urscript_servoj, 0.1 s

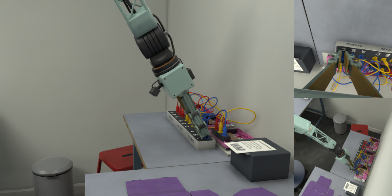R joints -21 42 105 -63 12 81, 915 269 61, 50 0 -86, 0 100 0, 10. Torso joints 36. Base. Camera 549 -660 385, 19 96 -21, 98 -19 0
servoj([-0.3598, 0.7261, 1.8257, -1.0995, 0.2010, 1.4079])
rq_move(241)
set_torso([0.036])
set_base([0.000, 0.000, 0.0000])

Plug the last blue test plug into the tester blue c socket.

servoj([-0.3610, 0.7252, 1.8263, -1.1082, 0.2061, 1.4178])
rq_move(255)
